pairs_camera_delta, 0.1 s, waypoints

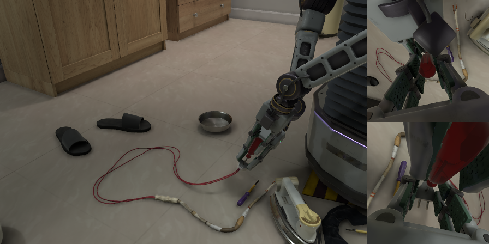R 206 126 1102, -67 74 -6, -70 -61 37, 33. L 227 66 1041, -30 72 63, 70 61 -36, 25. Camera 756, -2 -87 -49

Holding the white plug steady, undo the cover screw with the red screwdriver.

R: position x=+0 y=-1 z=+0 rotation rx=-0.8 ry=-0.2 rz=+0.0 grip=-33 | L: position x=+0 y=+0 z=+0 rotation rx=+0.0 ry=+0.1 rz=-0.1 grip=-25
